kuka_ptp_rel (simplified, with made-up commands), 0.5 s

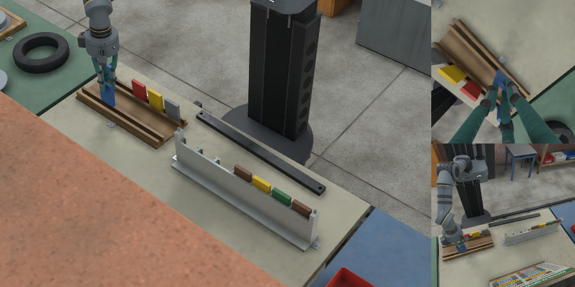R joints -1 19 58 71 -14 55 57, 677 -143 928, 6 0 -100, 100 0 6, 19. Torso joints 843. Base. Camera 1607 1112 2254, -52 -45 -73, -64 77 -2

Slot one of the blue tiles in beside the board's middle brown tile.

PTP_REL {A1 -9.54, A2 9.33, A3 -18.90, A4 24.82, A5 12.97, A6 -23.99, A7 1.45}
GRIP(13.4)
